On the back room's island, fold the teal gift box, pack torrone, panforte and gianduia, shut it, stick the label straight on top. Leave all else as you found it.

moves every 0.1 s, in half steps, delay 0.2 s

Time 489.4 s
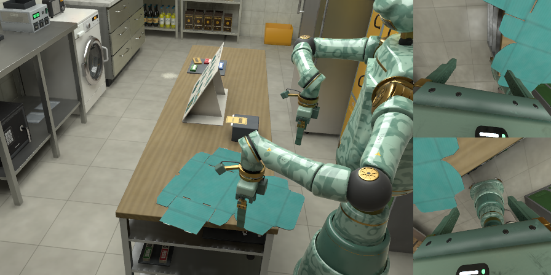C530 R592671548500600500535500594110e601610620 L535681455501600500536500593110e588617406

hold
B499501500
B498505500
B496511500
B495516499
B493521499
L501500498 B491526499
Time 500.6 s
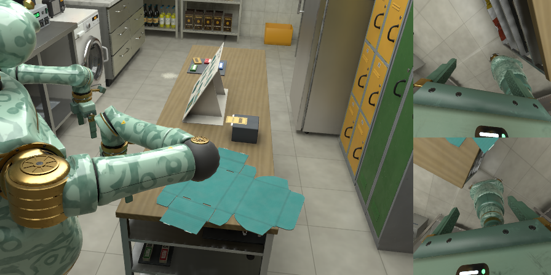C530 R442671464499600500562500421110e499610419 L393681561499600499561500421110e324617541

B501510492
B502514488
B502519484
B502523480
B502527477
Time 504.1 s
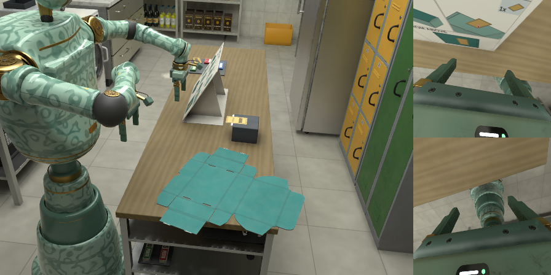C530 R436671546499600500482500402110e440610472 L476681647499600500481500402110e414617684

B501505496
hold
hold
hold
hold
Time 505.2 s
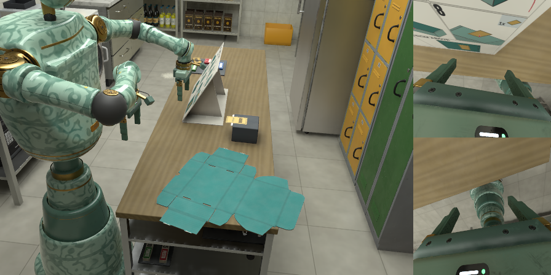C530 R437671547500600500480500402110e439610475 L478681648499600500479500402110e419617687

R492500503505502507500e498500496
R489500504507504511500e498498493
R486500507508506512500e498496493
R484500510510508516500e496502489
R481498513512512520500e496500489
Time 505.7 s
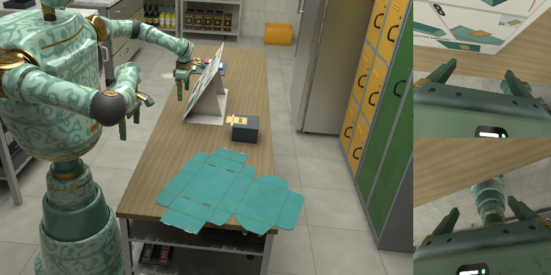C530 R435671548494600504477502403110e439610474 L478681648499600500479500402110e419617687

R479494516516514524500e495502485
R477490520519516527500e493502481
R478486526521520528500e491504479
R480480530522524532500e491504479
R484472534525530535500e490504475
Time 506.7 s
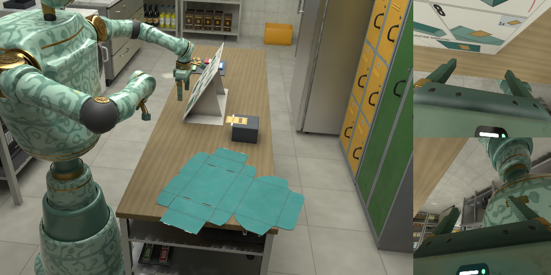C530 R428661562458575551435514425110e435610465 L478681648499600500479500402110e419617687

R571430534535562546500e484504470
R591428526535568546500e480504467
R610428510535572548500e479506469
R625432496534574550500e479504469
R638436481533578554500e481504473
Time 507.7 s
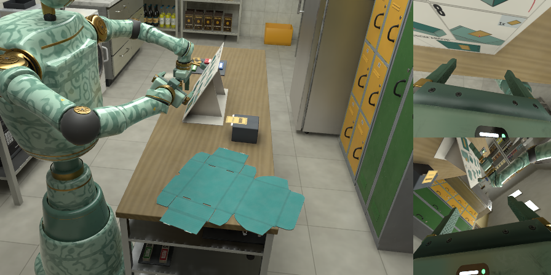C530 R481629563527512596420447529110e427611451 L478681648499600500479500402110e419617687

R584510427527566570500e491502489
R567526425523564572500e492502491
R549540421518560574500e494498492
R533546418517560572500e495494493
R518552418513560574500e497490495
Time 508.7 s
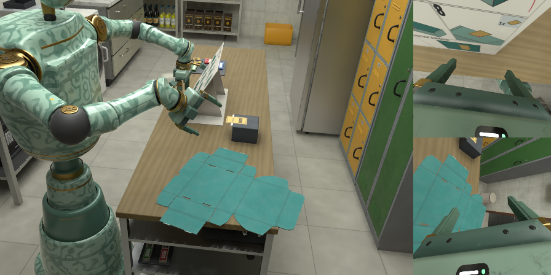C530 R505645523566565538564425517110e423608446 L478681648499600500479500402110e419617687

R446514443494536553500e502484501
R444504449492530549500e502484501
R443500456490526542500e503484503
R443494462490522539500e503484503
R448488466491518535500e503486503
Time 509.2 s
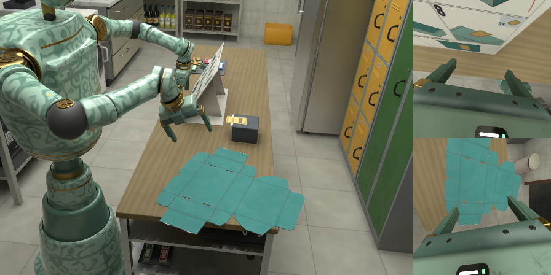C530 R492649507537591516593463493110e423603445 L478681648499600500479500402110e419617687

R452484470491514529500e502486501
R457484474491510526500e502488501
R463484479492508522500e502488501
R469484481494506519500e502492501
R475484484494504516500e502492501
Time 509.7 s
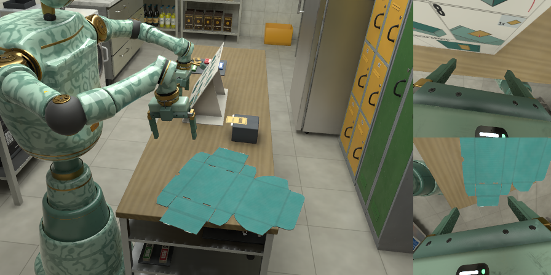C530 R480646499512599505598489482110e422600445 L478681648499600500479500402110e419617687

R479486487495502512500e502494501
R484490491495500509500e500496500
R488492492498500506500e500496500
Re500498500
R497498497499502502500
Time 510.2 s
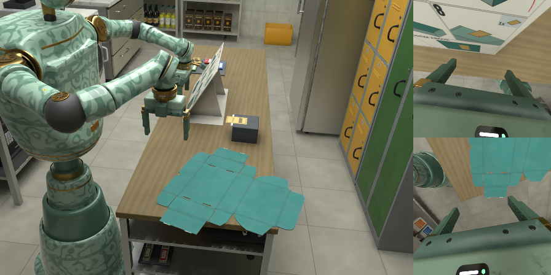C530 R474643496501600500598499479110e422599444 L478681648499600500479500402110e419617687

hold
hold
L504486474500516500460
L507470446500534500460
L513456414500552500460
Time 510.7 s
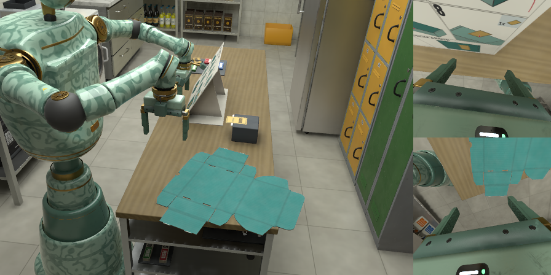C530 R474643495500600500598500478110e422598444 L478681648499600500478500402110e419617687

L516446392500564500460
L519438379500572500460
L519436379500572500476
L519438382500572500500
L519440382498572499500
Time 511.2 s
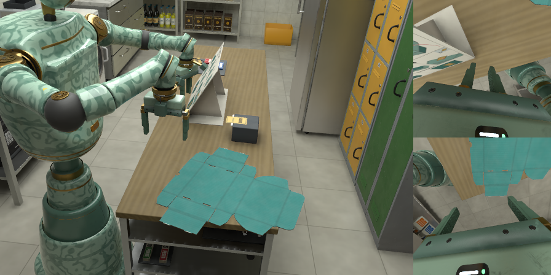C530 R474643495500600500598500479110e422598444 L482667622499600500431500427017e433626677

L518438381498572499500e583466416
L518438381500570500500e579444415
L518436381500572500500e571436411
L519440385498570499500e560440409
L514452410498554499500e540450426
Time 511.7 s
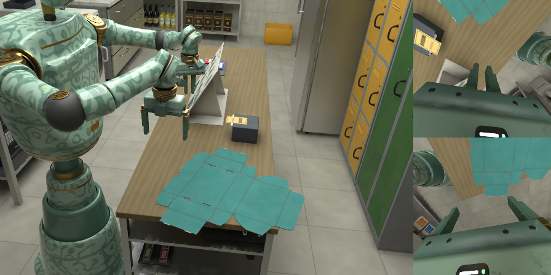C530 R474643495500600500598500479110e422598445 L487652591499600501401499484016e455620655

L511466435498538499500e524464447
L505482467497520500500
hold
L500498500
hold
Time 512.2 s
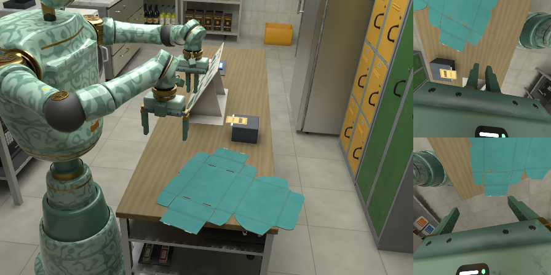C530 R474643495500600500598500479110e422598444 L490643573500600501402500521016e465608638

R500500500
R500506500e500502500 L497506500e500496506
R500518500e501508498 L499518502e502492510
R500532500e502518494 L502532501e505498512
R500544500e505528494 L503542500e507512511
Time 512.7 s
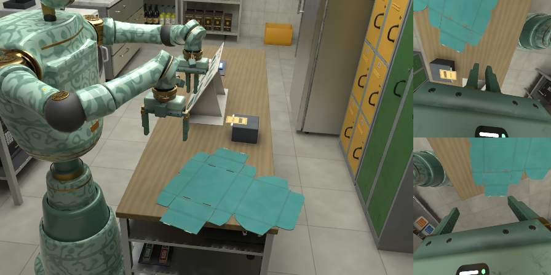C530 R474644495500600500598500479110e422598445 L490644573500600500402500521016e465608638

R500552500502500501500e505538494 L500552500e508524509
R500552500e505540494 L500552500e506528508
R499544502e505536494 L500544500e506526505
R499536502e505530494 L498536499e507524504
R499542502e507536495 L497542500e509530505
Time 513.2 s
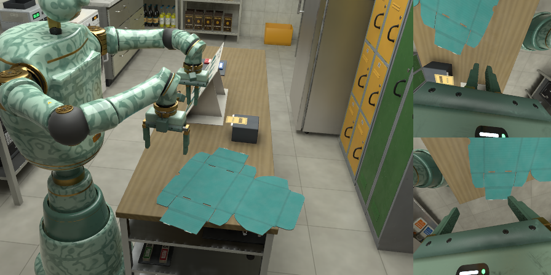C530 R474656495499600500598501479110e424606443 L491656573500600500402500521016e467612641

R500542500e508538494 L499542502e509532505
R500544500e508540494 L502544501e509534505
R498540499e508536494 L500540500e510532503
R498542499e508538494 L497544500e510534503
R500540500e508538494 L497540500e510532503
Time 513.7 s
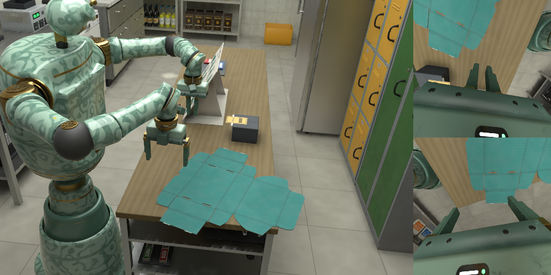C530 R474668495499600500598501479110e425616441 L491667573500600500402500521016e469620642

R499540502e508536494 L498538499e510530503
R497538500e508534494 L500538500e510530503
R497538500e508534494 L499540502e510530503
R499538502e508534494 L497538500e510528503
R499532502e508530494 L497532500e510524503
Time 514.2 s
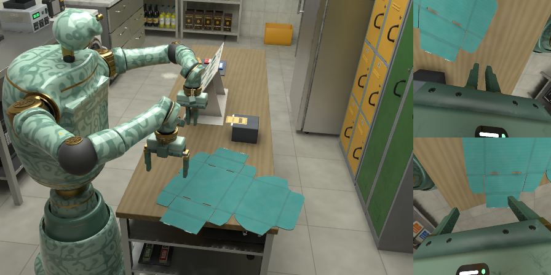C530 R474678495500600500598500479110e427625439 L491678573500600500402500521016e472628643

R497524500e507524492 L497524500e510520503
Le506506502
hold
L497496500
hold
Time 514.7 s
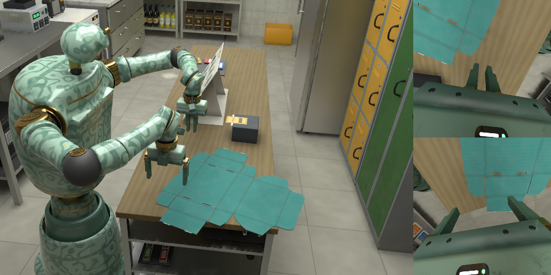C530 R474684495500600500598500478110e429632438 L491684573500600500402500521016e474634644

hold
R497506497498500499460 L507508501500504500500
R483532483498506499460 L537532506501520498500
R470562467497514500460 L571560513501536498500
R467574459499518502460 L586574516503542500500
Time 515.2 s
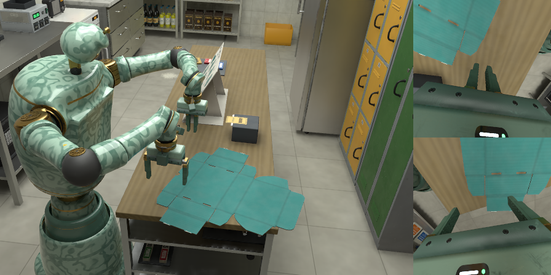C530 R473685495500600500598500478096e429632438 L492685574500600500403500523016e474634644

R472564462497516500460 L578566517503538497500
R480538477498510499463 L548540512501524496500
R491512492500504500500
hold
hold
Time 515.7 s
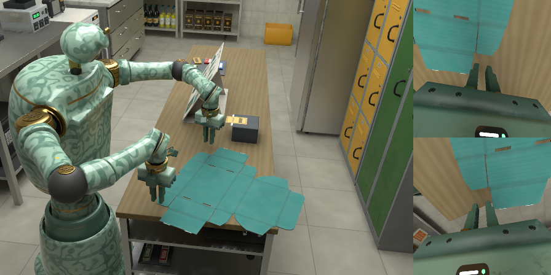C530 R467700487500600498594499467016e421640431 L508700577501600501413500550016e476647641

hold
hold
R499524504 L497524503
R499546507 L495548503502498501500
R499556507 L493558505
R499546507 L495548503
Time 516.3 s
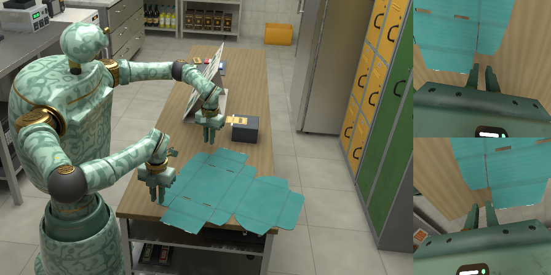C530 R467701487500600498594500467016e422641431 L508701577501600501413501550016e475648641

R499528504 L496528502
hold
hold
hold
R499502507 L494502495
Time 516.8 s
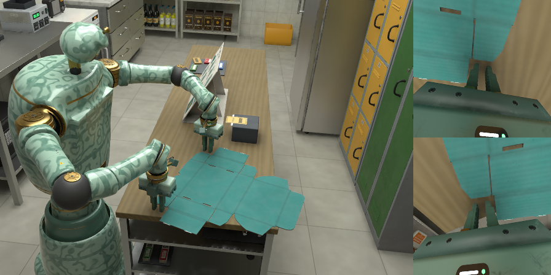C530 R467710488500600499594500467016e423646432 L507711578501600502413500549016e475654642

R501502514 L489500491
R504502517 L488502487
R504502517 L488502487
R498504511500496500500 L475502495499496502500
R493504508500490500500 L458502506499490502500
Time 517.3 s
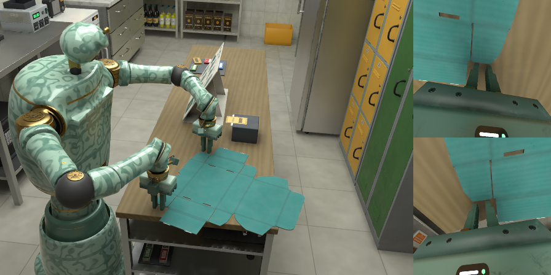C530 R467710490499600498594500467016e424646433 L506710576501600502413500549016e475653641

R486504507500484500500 L432502515499484502500
R479504509500478500500 L412504520497480500500
R474504509500476500500 L402504519499478502500
R474504509502476501500 L401504518499480504500
R478504510502480501500 L419504512498484506500
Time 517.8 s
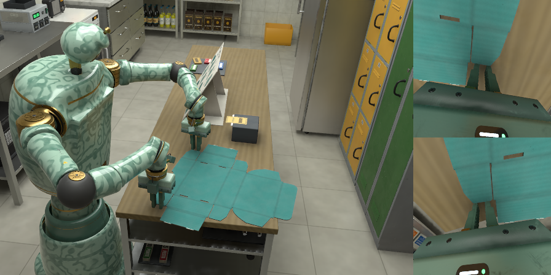C530 R466710491500600497598499478015e425646433 L493710580503600502407502538014e472652648

R482504508502486501500 L438504508496488505500
L463504500
L479504497
R492504506
hold
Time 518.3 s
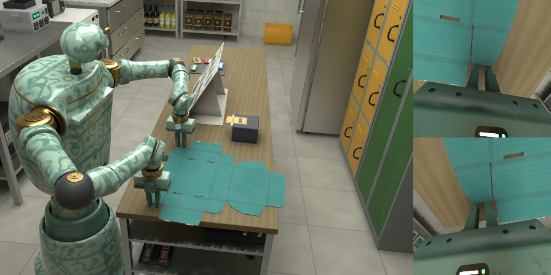C530 R463710492500600497599499489014e424647433 L480710584502600502404501527014e469650654

L491504495
R498504506 L497504492
R500504506503498500500 L501504490498502499500
R502502507500498484500 L501500490496502486500
R502498507498500472500 L501498490492500472500
R502496507502512473500 L499494489487486475500
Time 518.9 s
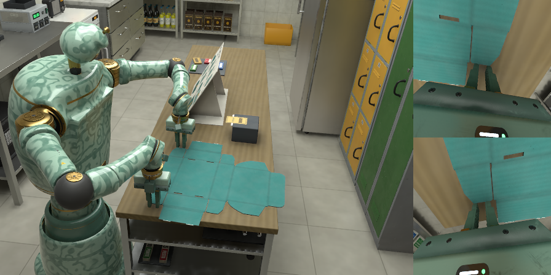C530 R463710492501600497599498489016e424647433 L480710584503600503404502527016e469650654

R501494508511526484500 L499492489481474489500
R502486510522526490500 L499486489477474499500
R501476514526518494500 L496478489473482503500
R500466518522508495500 L493466484479492503500
R502460525 L492460475485498503500
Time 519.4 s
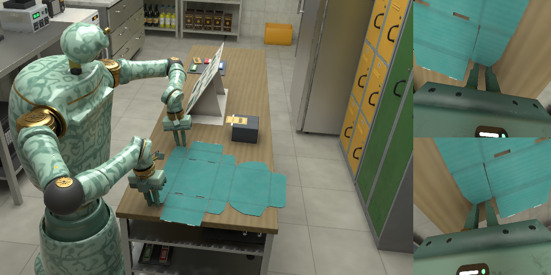C530 R463708492518598501595483473016e418648429 L480708583516598493402517510016e466651658

R506458536510496498500 L492458464490502502500
R507462548510492498500 L491462455490508502500
R508470552508488497500 L492468448493512499500
R510482553504486495500 L490482447494514498500
R509498548501490498500 L491500452498510499500
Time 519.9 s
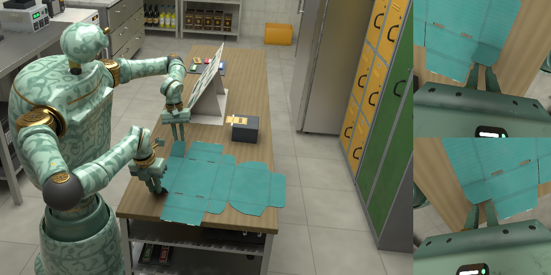C530 R464698500520597511595484473016e419644429 L479698575514597482402516510016e467648658

R507514541 L491514461
R508522543 L491522458
R508524549501500498500 L490522450
R508530546 L491530452
R507538538 L491540461
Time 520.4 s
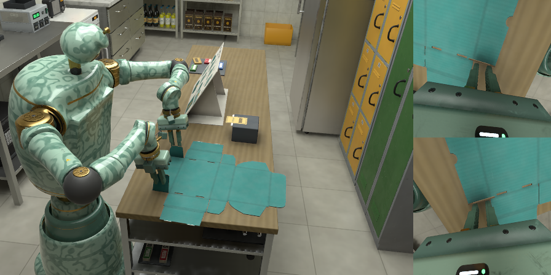C530 R467700512520597513596483478016e428645436 L476700563514597481403517515016e473648648

R505538525 L494538476498502499500
R501526511 L496524489
R497494497 L499494504
R495466485 L500466516
R493454468496500505500 L507454532505500504500
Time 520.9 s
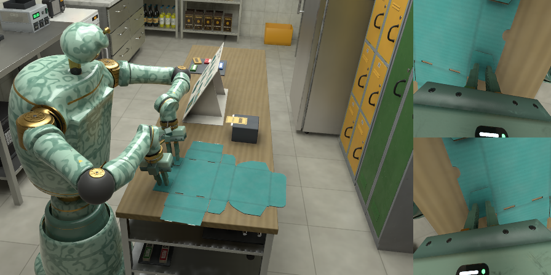C530 R468707519520597513596483478016e434650443 L475708556514597480403517516016e476654639

R489456451494498510500 L508456549509500508500
R486470433490498515500 L512470569515500510500
R488482416487498518500 L519482582519502511500
R513492405489496516500 L548494583516504511500
R545500407491496511500 L576500571512504508500
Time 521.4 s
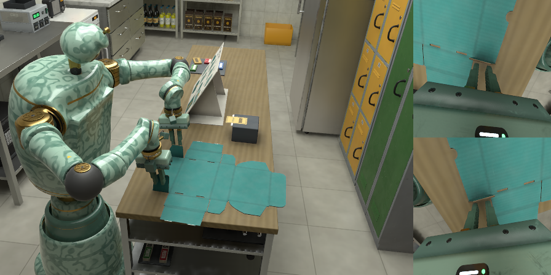C530 R466698507513599508597489480016e429643437 L477698568509599488402511517016e473646647

R576508420493496508500 L600506546507506504500
R593512437493494505500 L610510523507506501500
R604514455495494503500 L612516501507506501500
R611516466495494503500 L613516491507504501500
R610518473495494503500 L612516486506504502500
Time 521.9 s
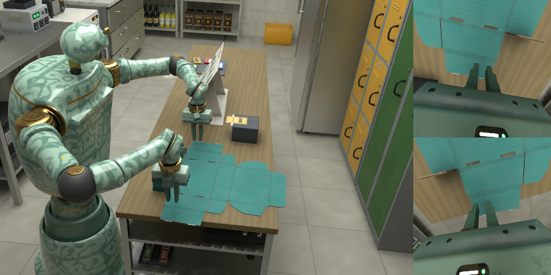C530 R482699487504600502599497485016e426643434 L500700581503600496403504523016e471645652

R607518473495494503500 L610516486507506501500
R585512478496496502500 L587514488506504500500
R559508487494498500500 L560508491504502498500
R531504495 L531504495501502498500
hold
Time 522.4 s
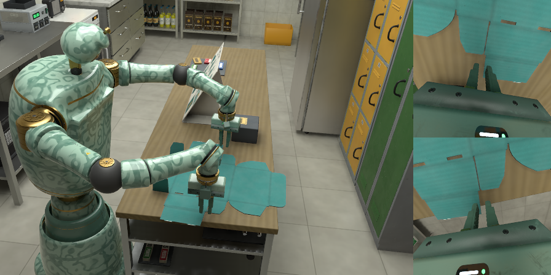C530 R507703480499600499599501489016e440646449 L526704578499600501404499527016e478648634

L500500497
hold
hold
hold
R507518504500498500500 L504520495
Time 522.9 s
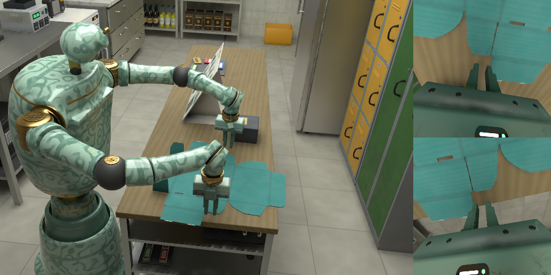C530 R510704479500600498599500490016e443647453 L528704577500600502404500527016e479649630

R515536507 L509538489
R512536510502498501500 L508538488
R507520511 L502522489
R501506514 L495506485
R502500520498500496500 L494502479500500497500
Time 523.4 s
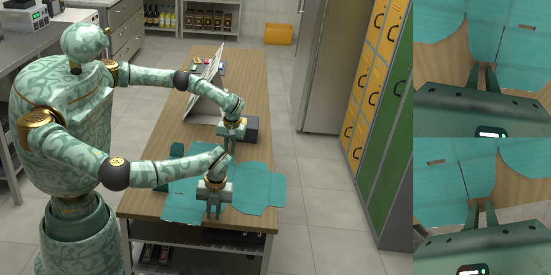C530 R512710481499600498600501491016e444650456 L530711576500600502404499527016e479652627

R504498514497500482500 L496498483497500482500
R502494507496502470500 L498494490493498471500
R501492508502514473500 L496492489487486475500
R501490508513526482500 L496490489482474487500
R501482511522526490500 L496484489477474499500
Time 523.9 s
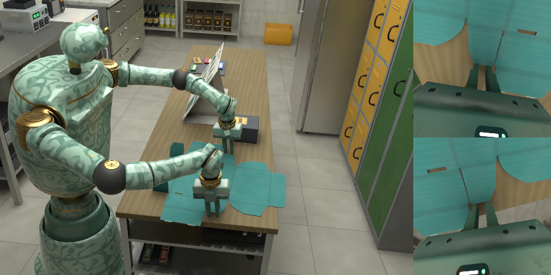C530 R513709483513599495599487489016e442651453 L529710574513599500404513526016e478653630

R500474513525520495500 L495476488473480503500
R500466518521510497500 L494466482479490503500
R502460525513502498500 L491460477487498502500
R506458536510496498500 L489456464490504502500
R508462546510492498500 L489462454490508502500
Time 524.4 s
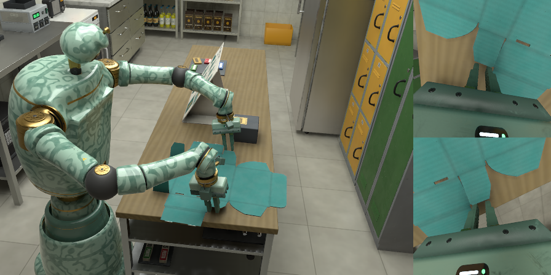C530 R513704484519598507594484470016e438650447 L529704572516598487402517507016e476653637

R508470552507488498500 L489470448493514499500
R510480553503486497500 L489480448496516499500
R507498548500490497500 L489498451
R506514542501494498500 L493514459498504499500
R508522543 L492522457
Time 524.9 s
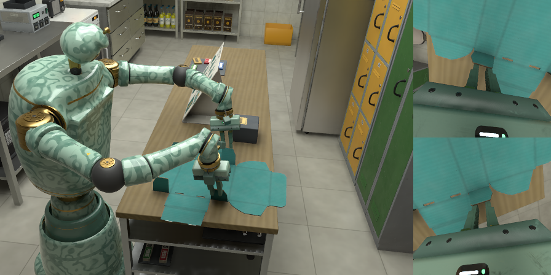C530 R515696496520597513596483478016e441647451 L527697560514597480403517515016e478650632

R510522550e518504531 L489524451
R507530548 L488530453
R504536538 L492538464
R503536524 L495536475
R501526511 L498524487
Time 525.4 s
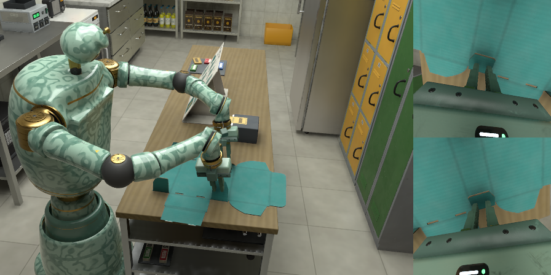C530 R517703508520597514597483480016e446649458 L524704549514597480403517516016e480653623

R500494497 L500492503
R496464486 L500464516500500500500
R493452468497500503500 L504452532505500504500
R489456451492500509500 L508456549510500506500
R486472430489500516500 L512472569515502510500
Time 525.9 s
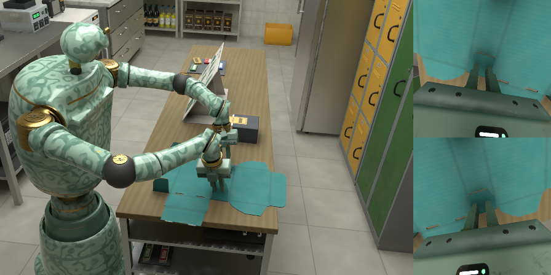C530 R517703508520597514596483480016e446651460 L524703549514597480403517516016e480654621

R477482422487498518500 L506484582518502513500
R438488447493498515500 L470488575514502512500
R398488487498498509500 L428490554508500507540
R386492534502500507500 L401492536502500504540
R408498574502500507540 L392496521502500504540
